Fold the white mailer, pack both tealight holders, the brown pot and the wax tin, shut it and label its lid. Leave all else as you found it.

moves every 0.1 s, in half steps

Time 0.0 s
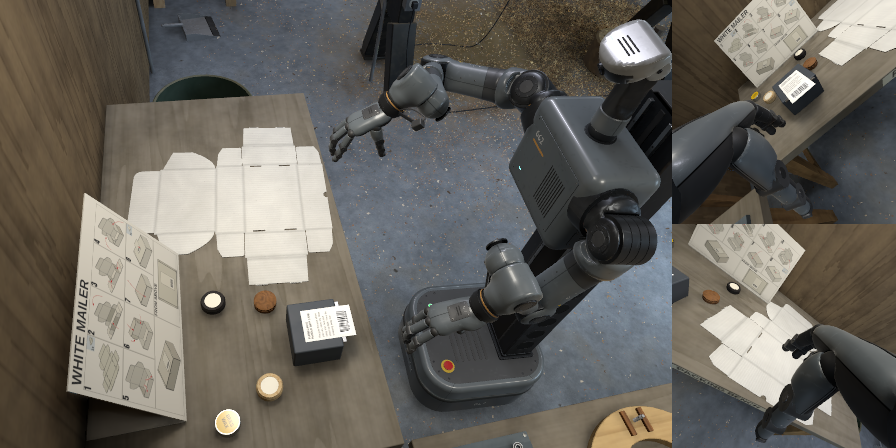C552 R539717477501600501401501486096t517487622i529606624m506607625r482607621e596709556 L579738369499600500599501513096t517513622i529394623m506393625r482393621e649759402

hold
R500496500 L500496500
R500484500e500484500 L500484500e500484500
R500468500e500466500 L500468500e503466501
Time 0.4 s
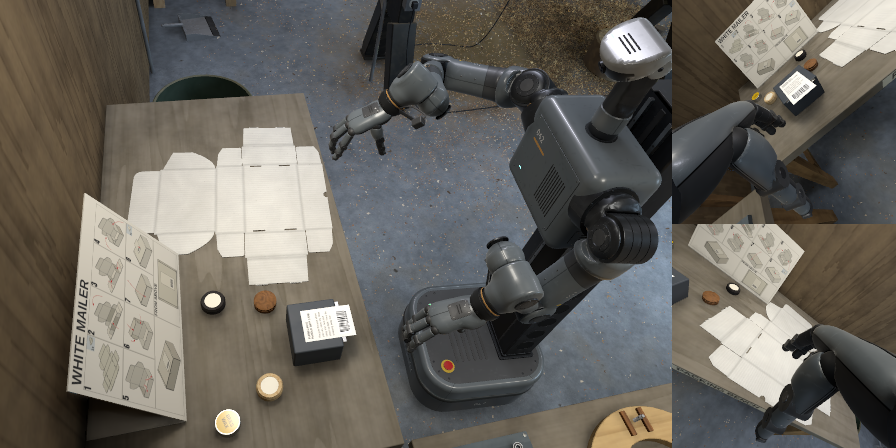C552 R539715477501600501401501486096t517487622i529606624m506607625r482607621e596708556 L579736369499600500599501513096t517513622i529394623m506393625r482393621e648757402

R502454499e500456500 L502454499e500456500
R503446501e496454498 L502446499e491454496
R500446500e496454498 L500448500e491456496
R499458498e500458500 L500458500e499458498
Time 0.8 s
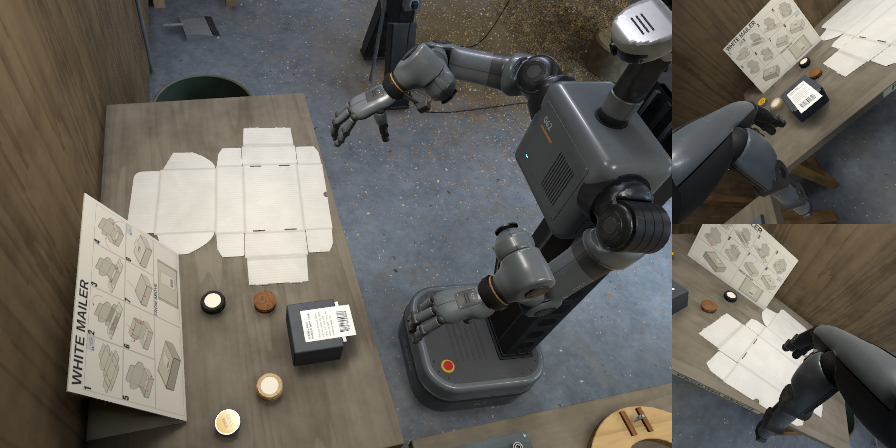C552 R539703477501600501401501486096t517487622i529606624m506607625r482607621e595698555 L579725369499600500599501513096t517513622i529394623m506393625r482393621e647748401

R500460500e500458500 L500460500e500460500
R501462502e501460502 L500460500e501460502
R500460500e500460500 L500460500e501458502
R500458500e500458500 L500458500e502458499
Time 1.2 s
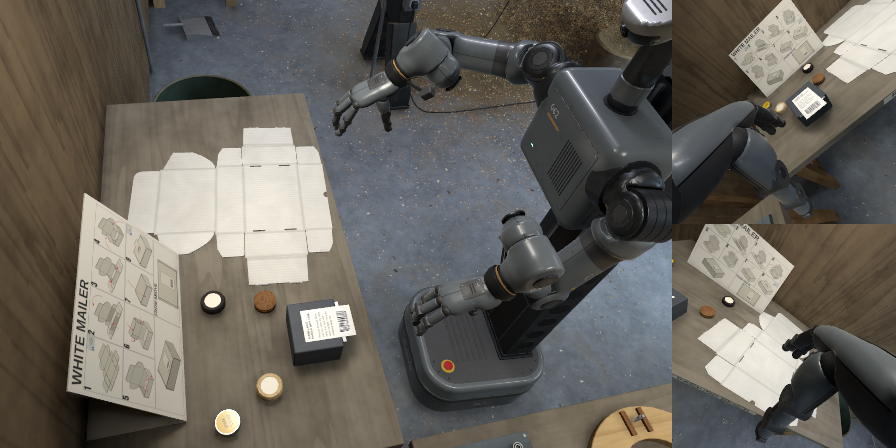C552 R539696477501600501401501486096t517487622i529606624m506607625r482607621e595689555 L579717369499600500599501513096t517513622i529394623m506393625r482393621e647739401

R500462500e501460502 L500464500e505460501
R500476500e505468504 L500476500e513466506
hold
hold
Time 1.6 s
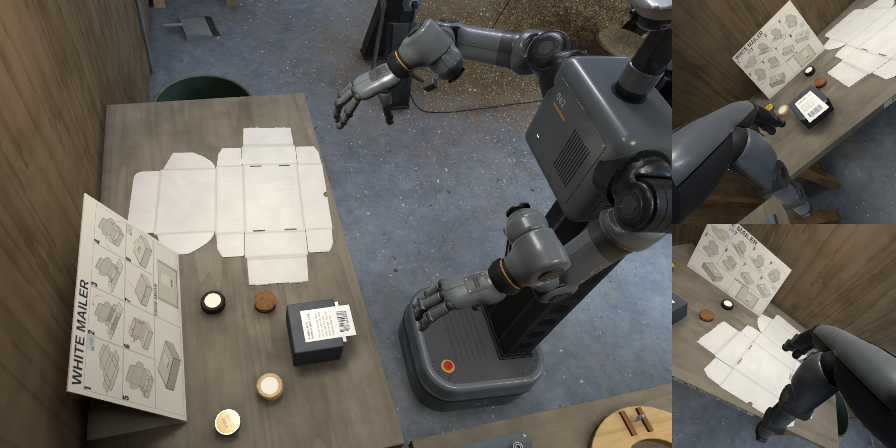C552 R539691477501600501401501486096t517487622i529606623m506607625r482607621e596682556 L579712369499600500599501514096t517513622i529394623m506393625r482393621e649732402

L500500500
hold
hold
B500500499
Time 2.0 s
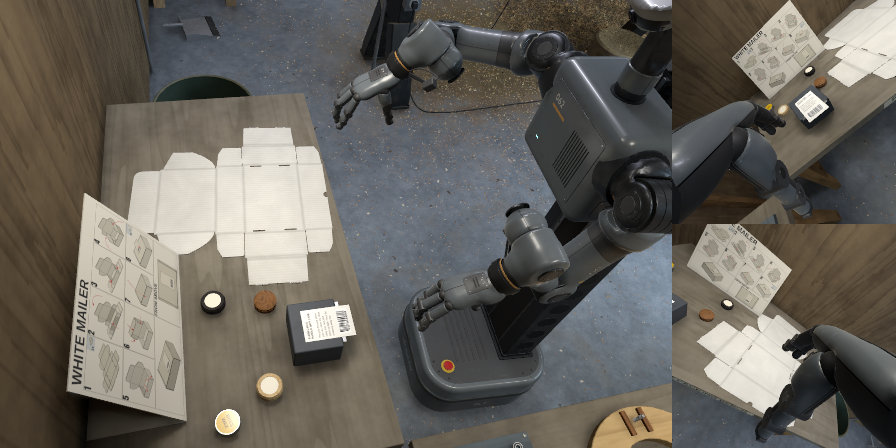C552 R539691477501600501401501486096t517487622i529606623m506607625r482607621e596683556 L579712369499600500599501513096t517513622i529394623m506393625r482393621e649732402

B500500493
B500500482
B500500470
R500500504 L499498503 B500500459
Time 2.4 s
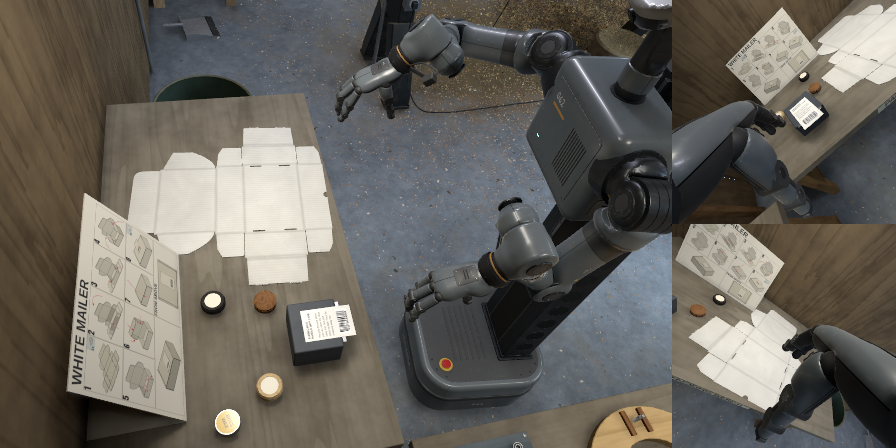C552 R541691485501600501400501492096t517487622i529606623m506607625r482607621e600682559 L574712375499600500600501507096t517513622i529394623m506393625r482393621e646732403

L499498505 B500500450
R502498503 B500500441
B500500435
B500500428
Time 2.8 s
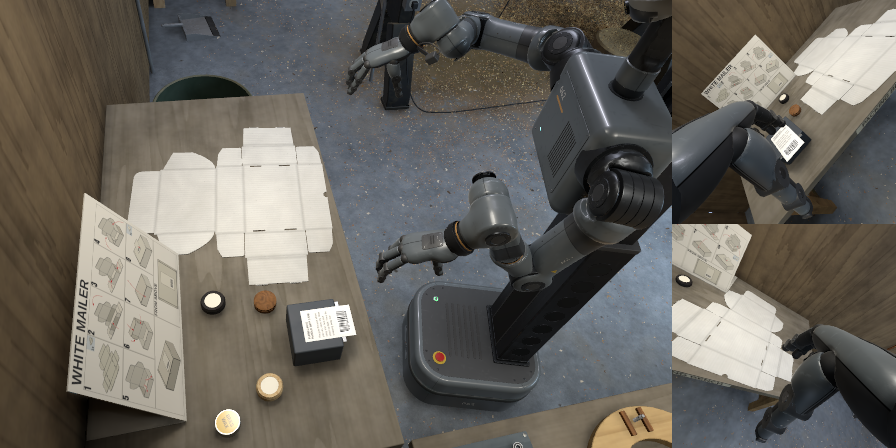C552 R548691509501600501401501510096t517487622i529606623m506607625r482607621e619682570 L561712395499600500599501490096t517513622i529394623m506393625r482393621e638732409

R501500502 B500500424
B500500421
B500500420
B500500420
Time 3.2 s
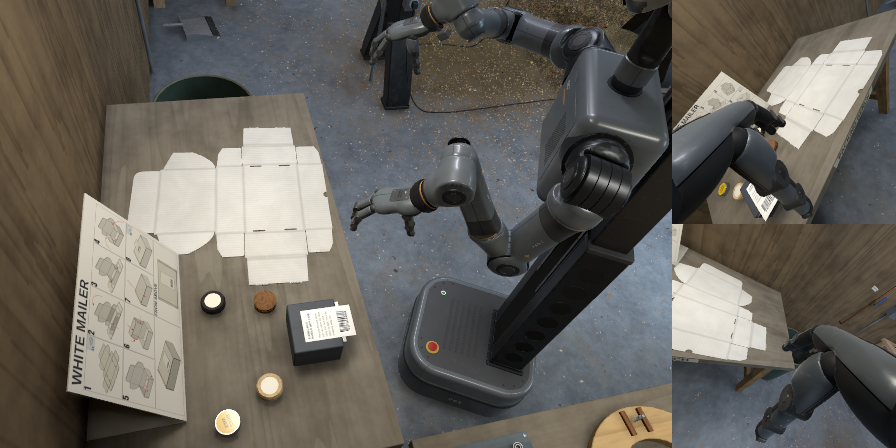C552 R562691534501600500405501530096t517487622i529606623m506607625r482607621e647682580 L550712420499600500595501469096t517513622i529394623m506393625r482393621e628732418

L500500500 B500500422
B500500425
B500500431
B500500438
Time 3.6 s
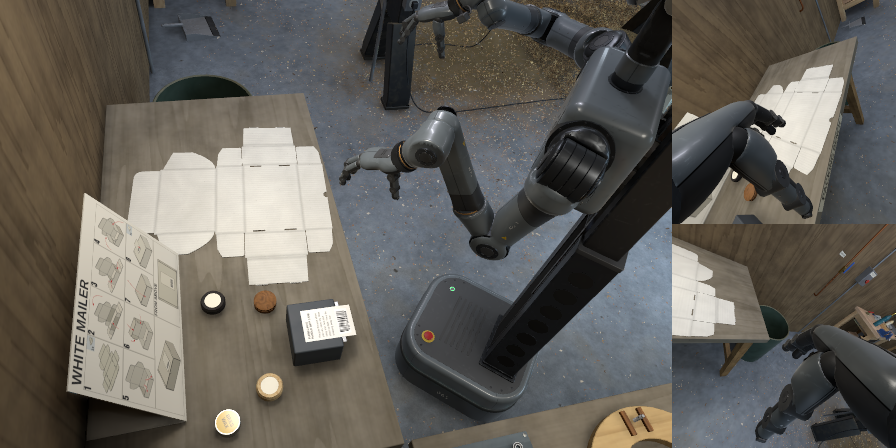C552 R584691560501600500415501553096t517487622i529606623m506607625r482607621e675682583 L545712452499600500585501447096t517513622i529394623m506393625r482393621e620732430

B500500446
R498498497 L500500496 B500500455
B500500465
B500500475
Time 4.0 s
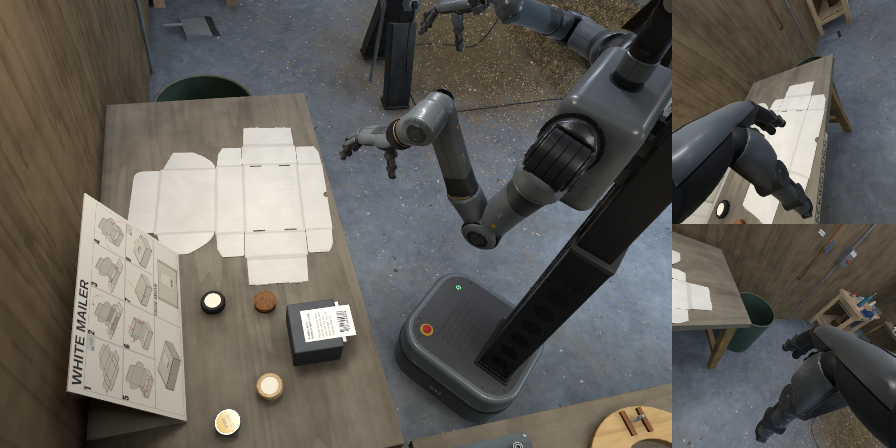C552 R598691570501600500423501563096t517487622i529606623m506607625r482607621e692682582 L546712468499600500577501437096t517513622i529394623m506393625r482393621e617732438

B500500486
R496500498 L501500497 B502500496
B510500501
B523500501
